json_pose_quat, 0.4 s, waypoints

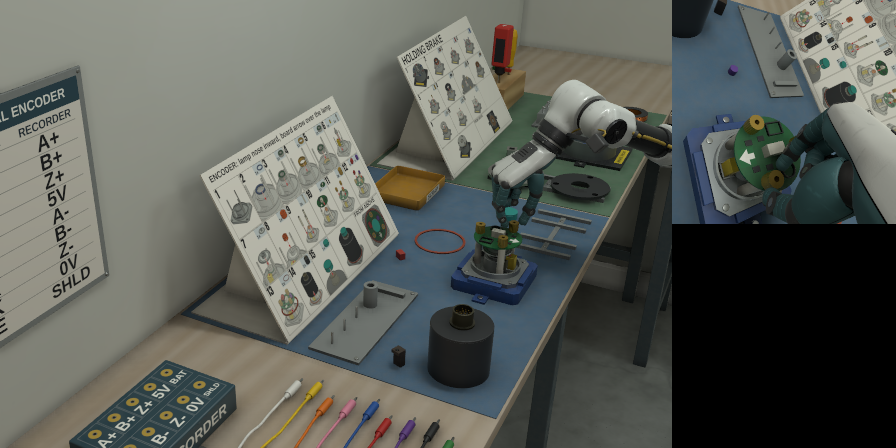R 474 -363 115, 0 -1 -100, 100 -9 0, 9, tips 15 30 124, 15 64 125, 7 43 70, -10 40 61, -22 40 55. Base. Camera 1256 756 797, -33 -82 -46, -93 37 0
{"arm": {"position": [0.474, -0.363, 0.115], "rotation": [0.003, 0.738, 0.675, -0.006], "gripper": 0.009, "thumb": [0.015, 0.030, 0.124], "index": [0.015, 0.064, 0.125], "middle": [0.007, 0.043, 0.070], "ring": [-0.010, 0.040, 0.061], "little": [-0.022, 0.040, 0.055]}, "base": [0.000, 0.000, 0.000]}

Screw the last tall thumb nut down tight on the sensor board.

{"arm": {"position": [0.474, -0.362, 0.115], "rotation": [-0.001, 0.402, 0.916, -0.001], "gripper": 0.010, "thumb": [0.016, 0.029, 0.124], "middle": [0.007, 0.044, 0.072], "ring": [-0.010, 0.040, 0.065], "little": [-0.021, 0.039, 0.058]}}
